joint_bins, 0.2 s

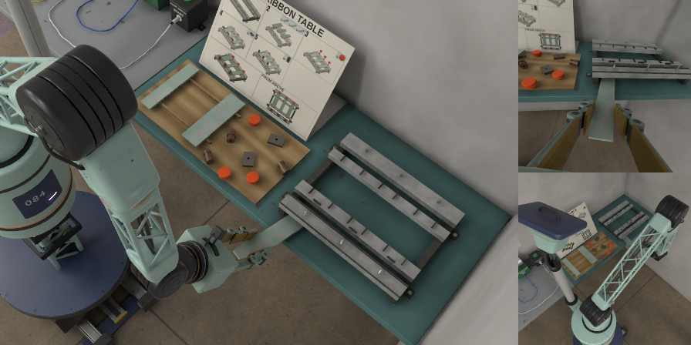R joints -1 47 127 97 48 7, 671 264 33, 13 74 -66, 98 -18 -1, 48. Torso joints 165. Base. Camera 1012 -201 1349, -31 41 -86, 74 67 5

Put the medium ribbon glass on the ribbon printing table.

122 128 126 133 127 130 50 128 128 128 128
